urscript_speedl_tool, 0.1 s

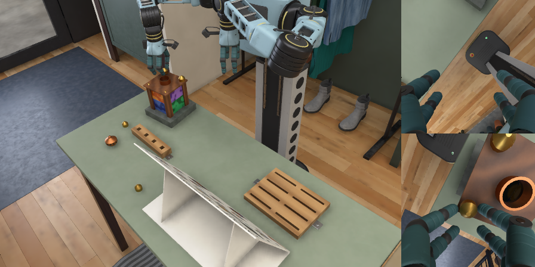R -231 728 1192, -1 100 0, -28 0 -96, 26, tips 18 -21 131, 19 21 131, -19 21 131, -19 -21 131. L 45 644 1061, 1 100 0, 17 0 99, 79, tips 19 48 131, 19 -48 131, -19 -48 131, -19 48 131. Base. Camera 895, -6 67 74, 100 10 0

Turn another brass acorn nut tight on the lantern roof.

speedl(in_tool([0.000, 0.000, 0.000, 0.00, 0.00, 0.00]), a=5) # right
rq_move(194) # right
set_thumb([0.000, 0.000, 0.000]) # right
set_index([0.000, 0.000, 0.000]) # right
set_middle([0.000, 0.000, 0.000]) # right
set_ring([0.000, 0.000, 0.000]) # right
speedl(in_tool([0.000, 0.000, 0.000, 0.00, 0.00, 0.00]), a=5) # left
rq_move(73) # left
set_thumb([0.000, 0.000, 0.000]) # left
set_index([0.000, 0.000, 0.000]) # left
set_middle([0.000, 0.000, 0.000]) # left
set_ring([0.000, 0.000, 0.000]) # left
set_base([0.000, 0.000, 0.00])
